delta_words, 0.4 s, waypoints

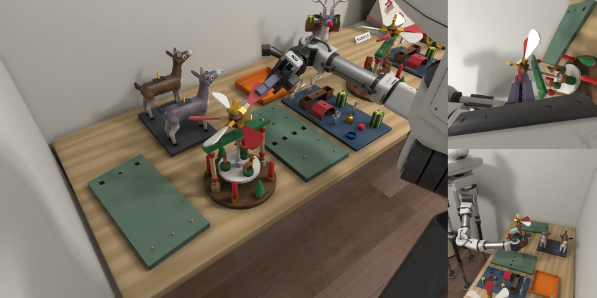R 69 445 689, -67 11 -73, -31 86 41, 3. Base. Camera 679, -3 67 74, 100 4 0

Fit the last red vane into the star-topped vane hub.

R left 4 down 1 near 5 close 3 B500500500
